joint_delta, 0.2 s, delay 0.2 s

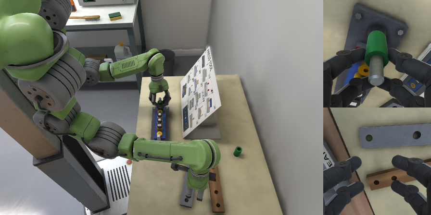R joints 36 -24 68 63 128 138 37, 386 -421 149, 0 0 -100, 58 82 0, 37, tips 18 -27 147, 18 26 147, -18 26 147, -18 -26 146. L joints -16 -22 47 80 150 126 -25, 411 38 98, -1 -25 -97, 100 -1 -1, 21, tips 19 18 147, 18 -19 146, -18 -6 142, -18 4 141. Torso joints 825. Base. Camera 219 -643 927, 17 61 -77, 94 -33 -5

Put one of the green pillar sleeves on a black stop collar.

R462546453498520469558502t500499500i500500500m500501500r500499500 L500500501500499502499502t500501500i500499500m500499500r500501500 B500500500
